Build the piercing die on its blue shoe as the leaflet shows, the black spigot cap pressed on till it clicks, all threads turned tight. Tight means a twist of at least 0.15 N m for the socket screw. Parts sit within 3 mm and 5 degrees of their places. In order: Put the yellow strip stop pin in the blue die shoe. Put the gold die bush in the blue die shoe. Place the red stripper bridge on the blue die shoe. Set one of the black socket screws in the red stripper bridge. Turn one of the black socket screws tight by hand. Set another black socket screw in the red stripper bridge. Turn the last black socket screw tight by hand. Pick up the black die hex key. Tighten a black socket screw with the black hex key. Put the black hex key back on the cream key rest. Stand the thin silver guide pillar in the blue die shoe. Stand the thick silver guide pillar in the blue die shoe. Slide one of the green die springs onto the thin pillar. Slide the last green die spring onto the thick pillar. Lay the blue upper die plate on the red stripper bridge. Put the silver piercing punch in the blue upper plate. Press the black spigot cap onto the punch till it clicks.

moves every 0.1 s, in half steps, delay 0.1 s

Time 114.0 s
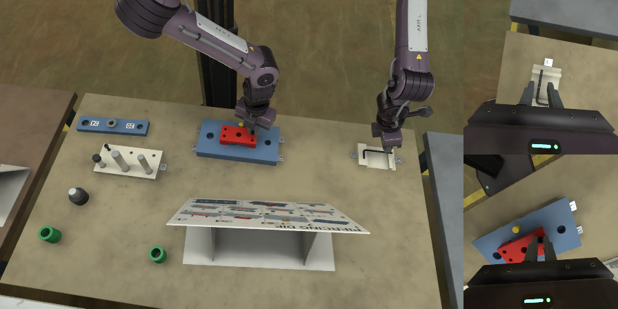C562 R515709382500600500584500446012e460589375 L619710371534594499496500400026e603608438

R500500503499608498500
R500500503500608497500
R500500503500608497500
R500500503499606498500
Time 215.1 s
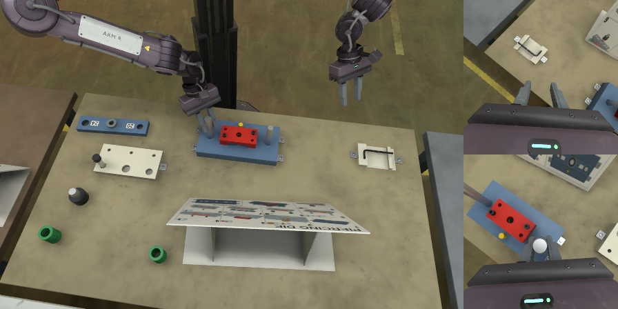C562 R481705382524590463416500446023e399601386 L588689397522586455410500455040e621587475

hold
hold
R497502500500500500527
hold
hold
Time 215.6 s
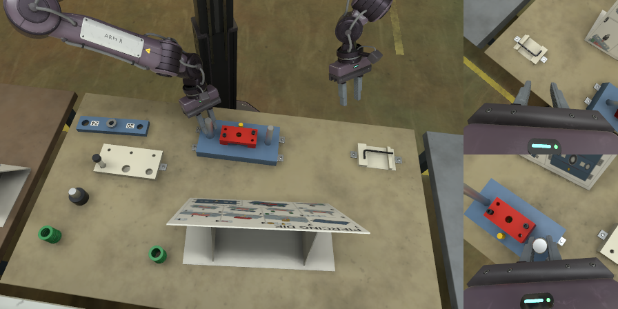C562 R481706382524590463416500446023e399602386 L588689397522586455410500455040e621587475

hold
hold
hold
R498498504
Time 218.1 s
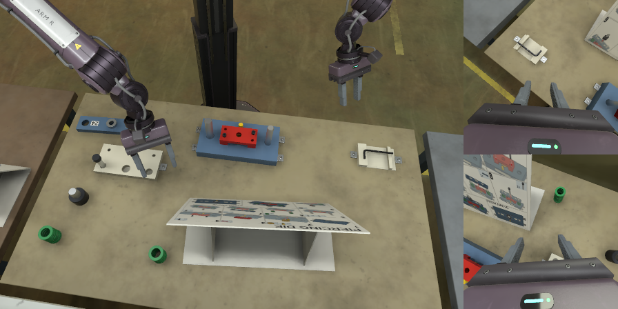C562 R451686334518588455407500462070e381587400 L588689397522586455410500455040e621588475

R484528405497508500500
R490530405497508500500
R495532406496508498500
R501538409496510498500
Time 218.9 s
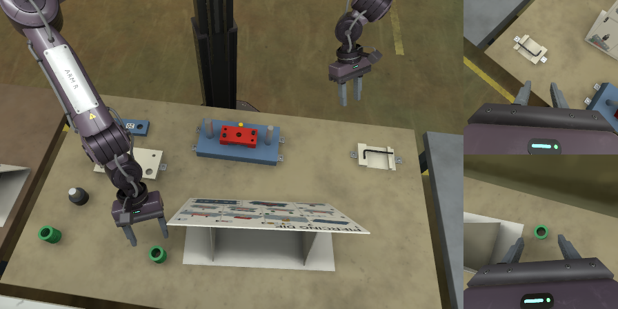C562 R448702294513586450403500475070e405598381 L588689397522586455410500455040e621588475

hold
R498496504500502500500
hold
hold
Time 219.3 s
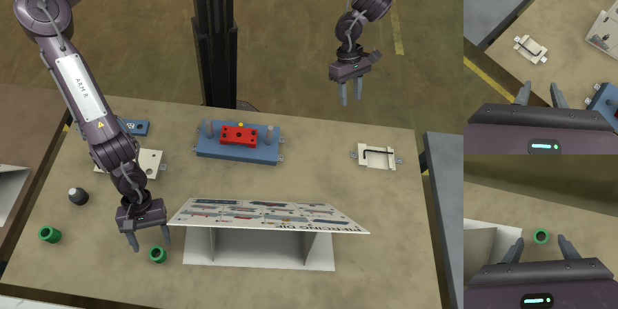C562 R448705292512585449403500478070e408600381 L588689397522586455410500455040e621588475

R501500502
hold
R500506500
R501520494
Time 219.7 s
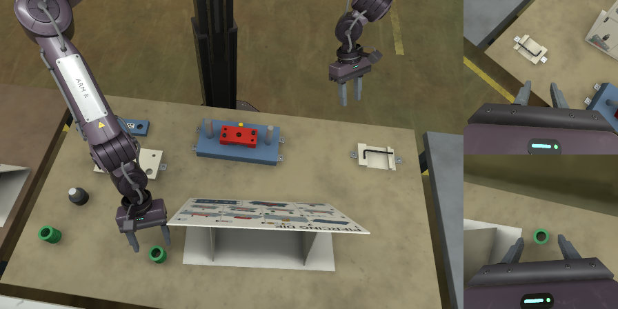C562 R448705292512585449402500478070e408601380 L588689397522586455410500455040e621588475

R502532490
R504536486
R504534486
R502528490
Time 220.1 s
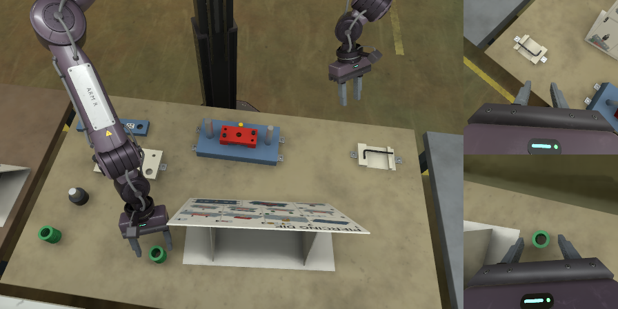C562 R449711289512585449402500478070e414606379 L588689397522586455410500455040e621588475

R502518496
hold
hold
R497496503498500501460
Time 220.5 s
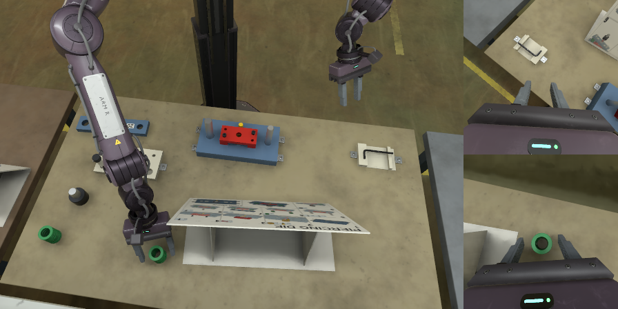C562 R450716287512585449403500478070e419610379 L588689397522586455410500455040e621588475

R498498501500500500460
R498498501500500500460
hold
hold
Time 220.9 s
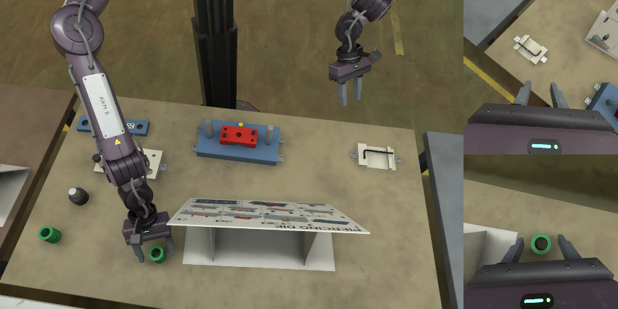C562 R450716287512585449402500478070e420610379 L588689397522586455410500455040e621588475

hold
hold
hold
R500498503500500500460
R500498503500500500460
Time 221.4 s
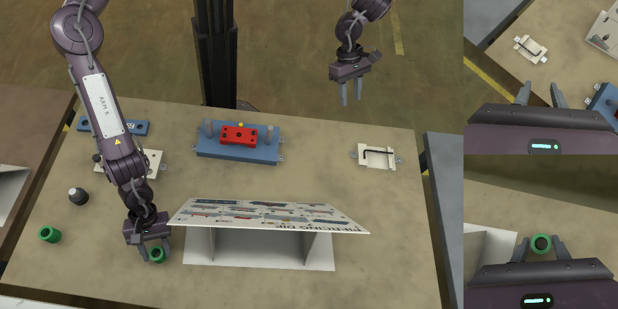C562 R449716287511585449402500478041e420610379 L588689397522586455410500455040e621588475

R500498503500500500490
R500498503500500500490
R500498503500500500490
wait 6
R501496504
hold
hold
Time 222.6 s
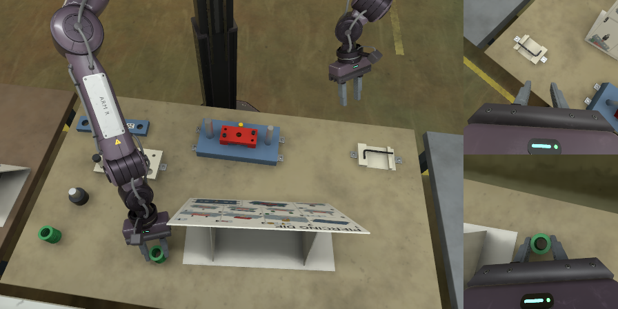C562 R450716287511585449402500478039e420610379 L588689397522586455410500455040e621588475

hold
R498480504499498498500
R496462508499496498500
R485448520500488500500e457456501
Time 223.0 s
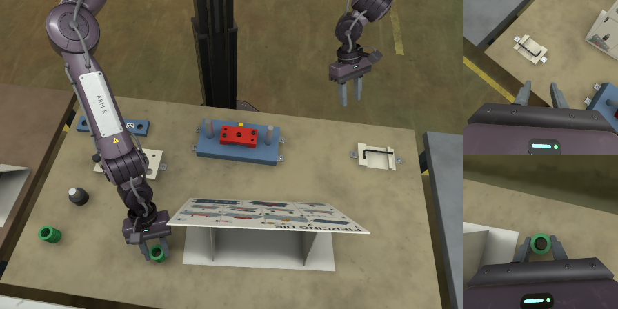C562 R450713287512585449403500477039e418609379 L588689397522586455410500455040e621588475

R476442540500480500500
R476442566500478500500
R487448588500478500500
R506452596500480500500
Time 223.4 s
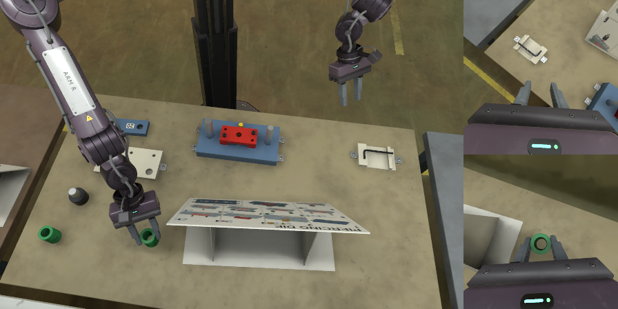C562 R445702298519585451407500464039e403597383 L588689397522586455410500455040e621587475

R522456596500482500500
R537460593500484500500
R546464591502486499500
R556466588502486499500
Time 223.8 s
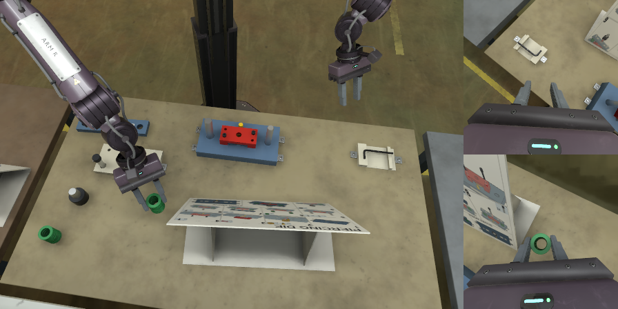C562 R451692319525585453412500452039e388590392 L588689397522586455410500455040e621587475

R561470584500488500500e494486505
R566472581500490500500
R572472578500490500500
R575474576500488500500
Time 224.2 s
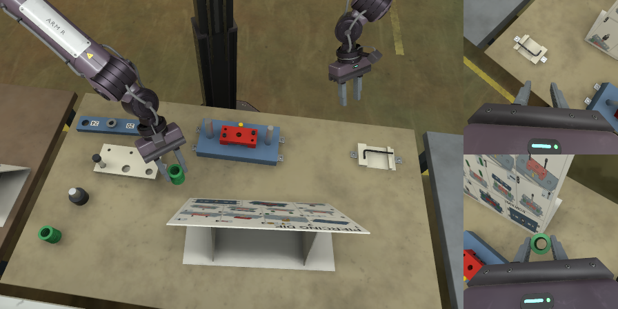C562 R465686336529585456417500445039e385587395 L588689397522586455410500455040e621588475

R577476572500488500500
R581478568500490500500
R583480567500490500500
R585482563500490500500e559500452
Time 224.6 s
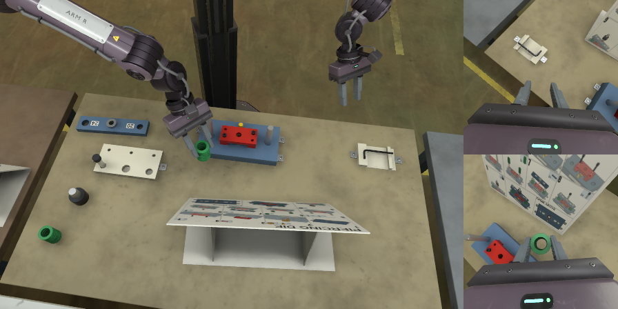C562 R482681352532585458422499438039e390588390 L588689397522586455410500455040e621588475

R585482560502490499500e572496452
R588486557500490500500
R590488556500490500500
R593490553500488500500
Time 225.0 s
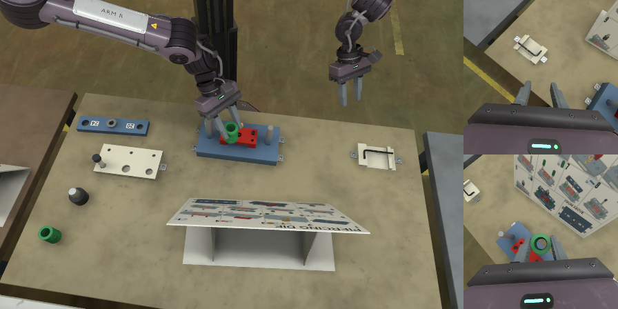C562 R502678364536585461427500432039e405588380 L588689397522586455410500455040e621588475

R593494548500488500500
R591502545500486500500
R583510538500484500500
R556520527500484500500e555512494
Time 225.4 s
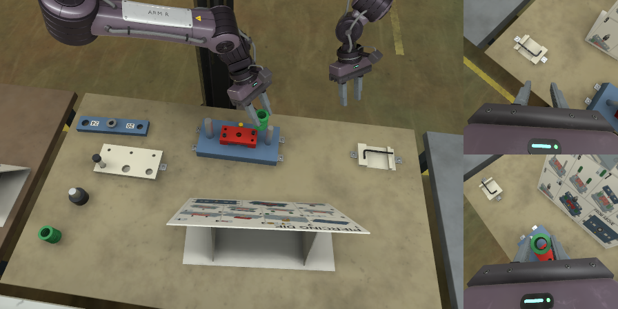C562 R523678374539585465434500425039e426592373 L588689397522586455410500455040e621588475

R526526513499488498500e526508500
R507516505500494497500
R497504503
hold
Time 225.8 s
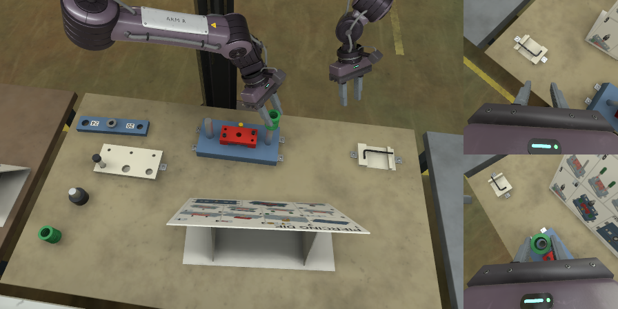C562 R529683377542585468440500420039e434594373 L588689397522586455410500455040e621588475

hold
R498504501
R499512498501500502500
R497510500
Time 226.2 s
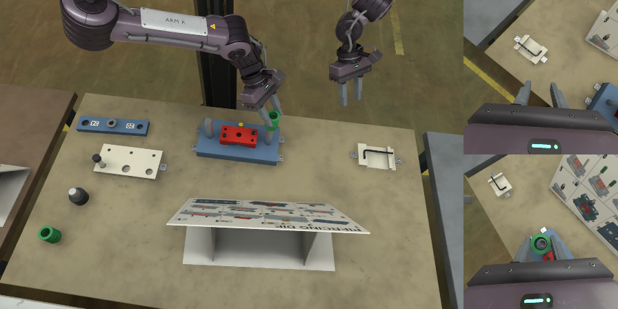C562 R529684377542585468440500420039e434594373 L588689397522586455410500455040e621588475

R497504500
R496508501
R497516503
R497526503
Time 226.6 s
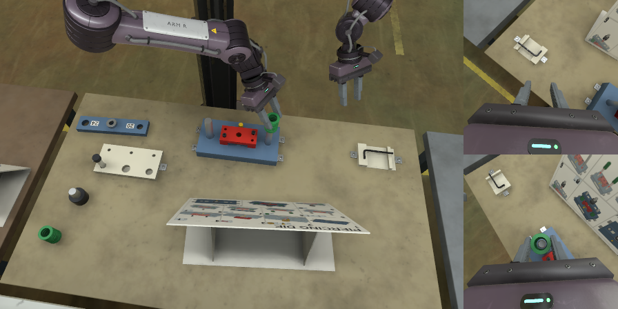C562 R529686376541586469440500420039e434595373 L588689397522586455410500455040e621588475

R497536503
R497546500
R496550501
R497550503
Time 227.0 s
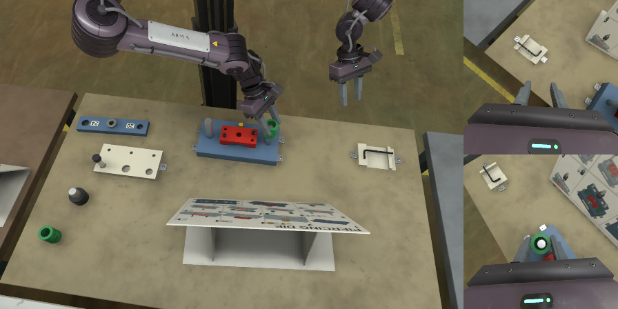C562 R529696376541586469440500420039e435600373 L588689397522586455410500455040e621588475

R497550503
R497544503
R497534503
R498518501
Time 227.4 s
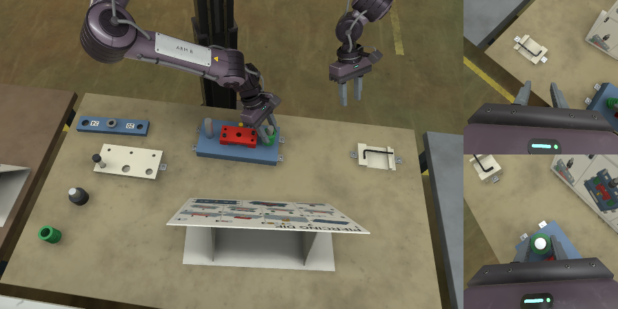C562 R529706377541586469440500420039e438605375 L588689397522586455410500455040e621588475

hold
hold
R496500501500500500527
hold
hold
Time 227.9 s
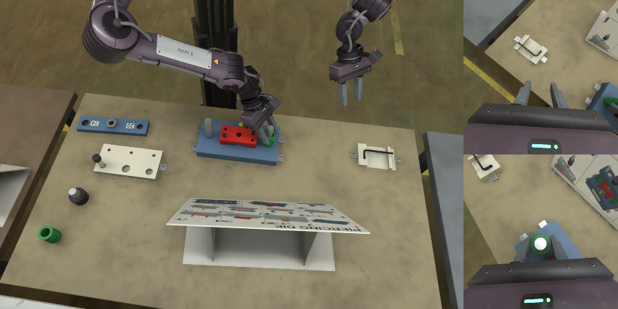C562 R529708376542585468440500420039e438607375 L588689397522586455410500455040e621588475

hold
hold
hold
hold
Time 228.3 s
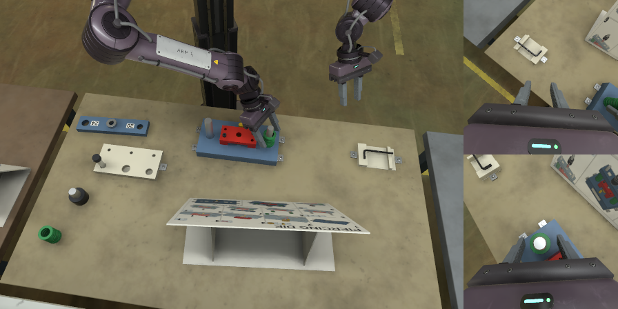C562 R529708376541585469440500420066e438607375 L588689397522586455410500455040e621588475

hold
R488476510
R475454517
R468446518500508500500
R462450513500516500500e475480497
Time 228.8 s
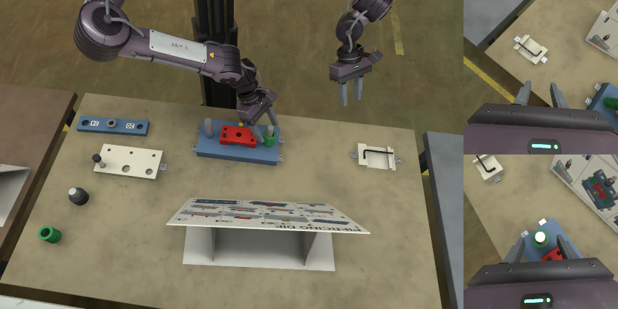C562 R526702379541585468439500421066e435604375 L588689397522586455410500455040e621588475

R448460499500524500500
R432472483501532502504
R415482469501534502500
R403488458498532501500
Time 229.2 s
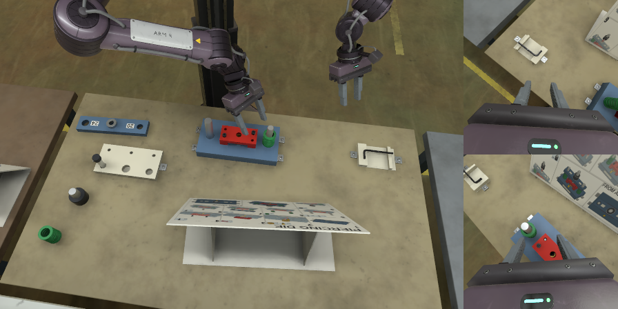C562 R514694377534586461424500435066e426601375 L588689397522586455410500455040e621587475

R398492454498528501500
R398494454500524500500
R400496453500522500500e423470529
R401498452500520500500
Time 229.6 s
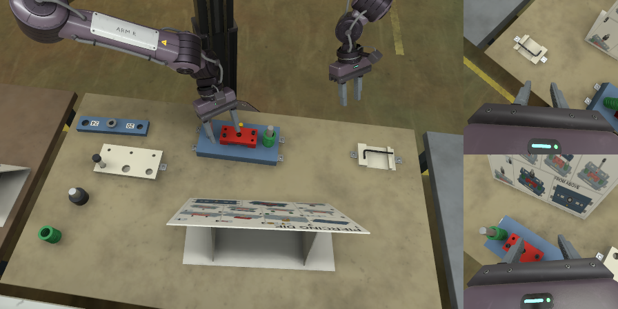C562 R491692367525586455412500452070e408597380 L588689397522586455410500455040e621587475

R403500450500518500500
R401500452500518500500
R401500452500518500500
R401502452500516500500
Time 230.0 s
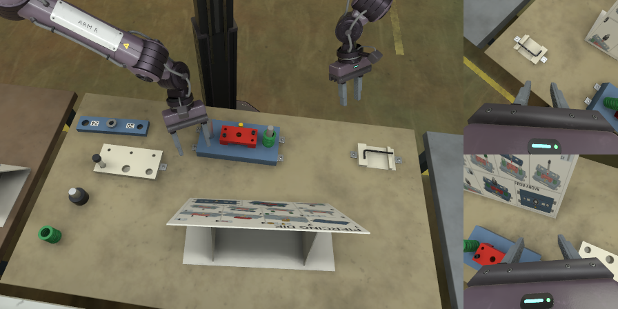C562 R470692355518586452406500465070e391592389 L588689397522586455410500455040e621587475

R401502452498516501500
R404500452498516501500e466486538
R404500452500516500500
R404502452500516500500
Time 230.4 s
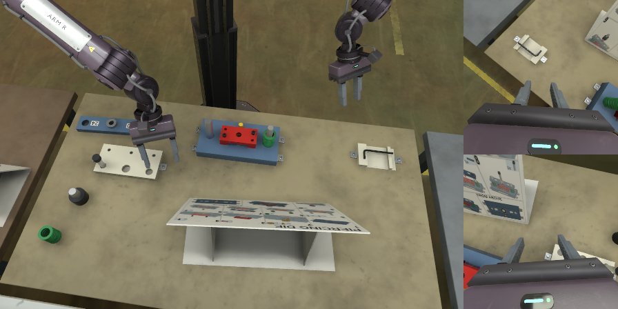C562 R448693344512586450403500477070e381589400 L588689397522586455410500455040e621587475

R404504452500518500500
R404504452500518500500
R404504452500516500500
R404502452500518500500
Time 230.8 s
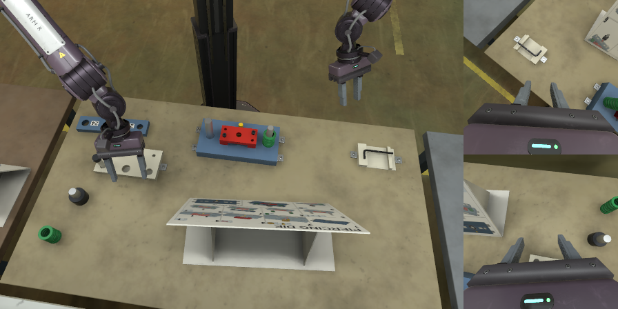C562 R427694333505586449401500490070e375588407 L588689397522586455410500455040e621587475

R404502452500518500500
R404506452498518501500
R404506452498520501500e510498481
R407506452500522500500
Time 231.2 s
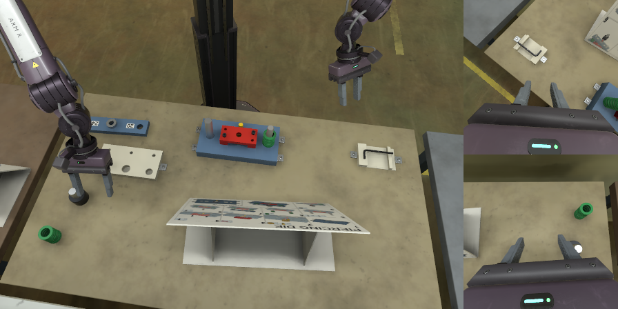C562 R405696322498586449400500503070e374588409 L588689397522586455410500455040e621587475

R407506449500524500500
R405512453500526500500
R411516454498528501500
R419522458498532501500
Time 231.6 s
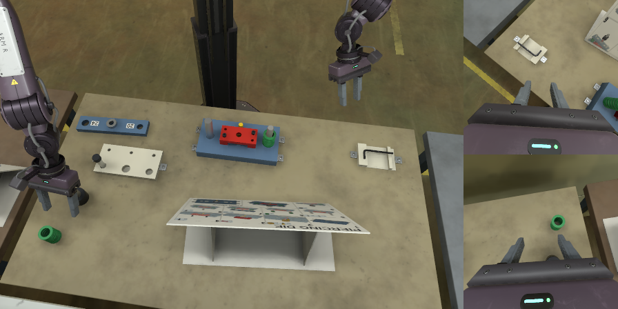C562 R384698311489586450403500522070e378589403 L588689397522586455410500455040e621587475

R441526468500534500500
R464526481500532500500
R485516494500520503500
hold
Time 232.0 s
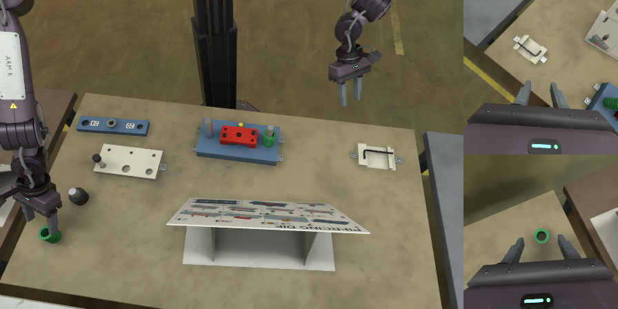C562 R372704304478586455410500545070e386595395 L588689397522586455410500455040e621587475

R501496504
R498496504500500500500
hold
hold
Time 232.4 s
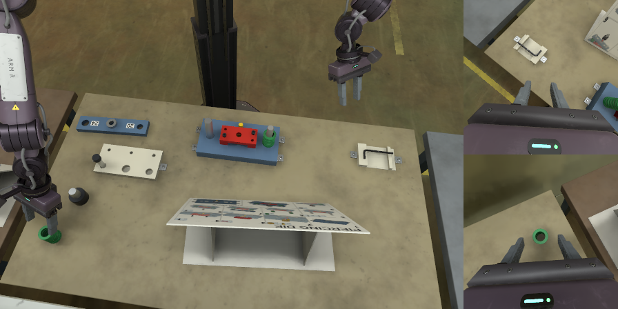C562 R372704304477586455411500546070e387596394 L588689397522586455410500455040e621587475

hold
hold
R503496503
hold
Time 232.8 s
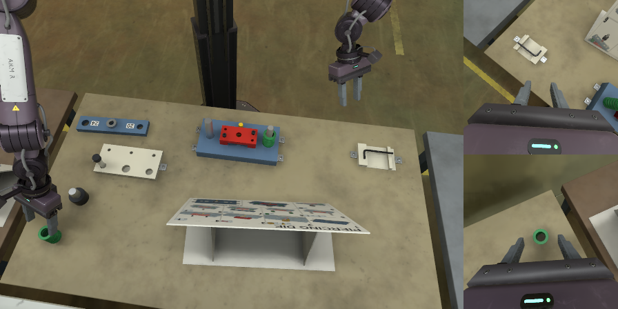C562 R372705304477586455411500546070e387596394 L588689397522586455410500455040e621587475

R503496503
hold
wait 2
R499512498
R496528493
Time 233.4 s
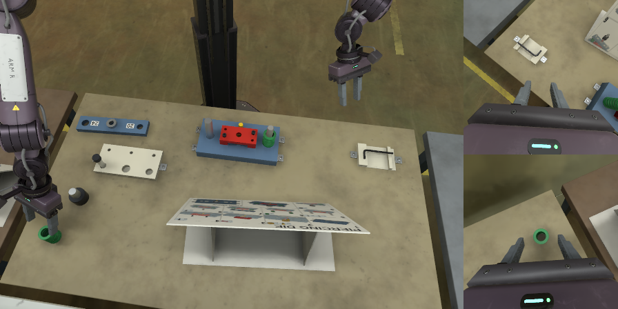C562 R372705304477586455411500546070e387595394 L588689397522586455410500455040e621587475

R495536491
R494536489
R495530491
R498524494
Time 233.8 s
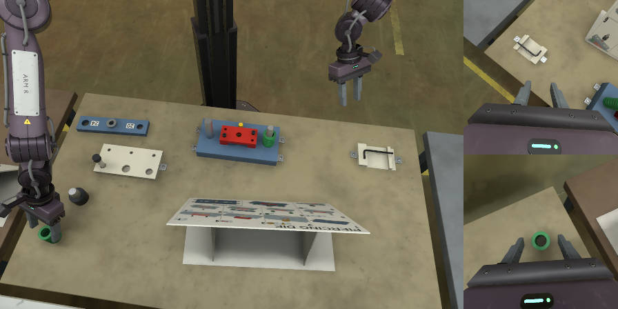C562 R371713301477586455411500546070e393602390 L588689397522586455410500455040e621587475

R499512498
hold
hold
R501496504500500500460
R503496503500500500460
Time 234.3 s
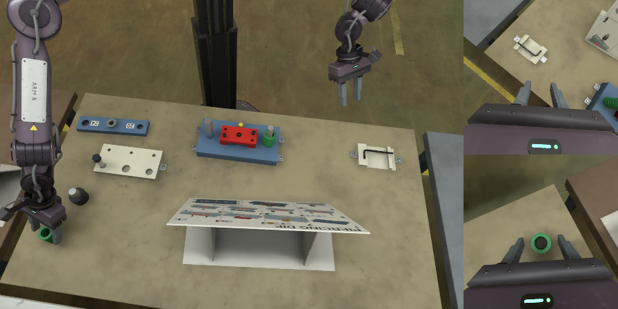C562 R370716300477586455411500546070e397606389 L588689397522586455410500455040e621587475

R501496502500500500460
hold
R501498504500500500460
R501498504500500500460
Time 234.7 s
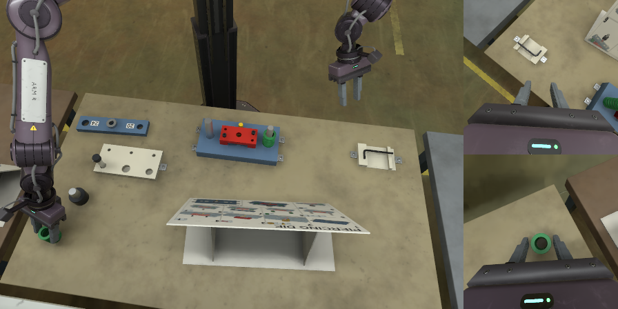C562 R370716300477586455411500546043e397607389 L588689397522586455410500455040e621587475

R501498504500500500460
hold
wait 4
R501480504500498500500
R504464505500492500500
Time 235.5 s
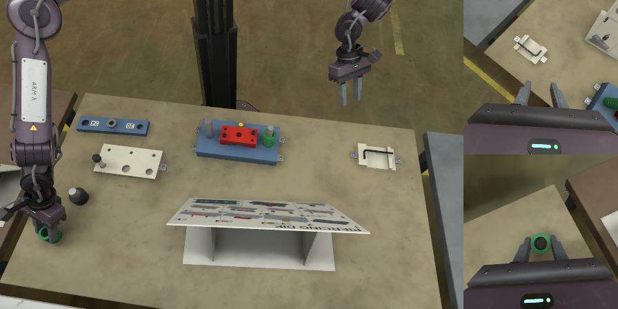C562 R370716300477586455411500545039e397607389 L588689397522586455410500455040e621587475

R512454508498480501500
R526456520498468501500
R545456533499464498500
R561456543499464498500
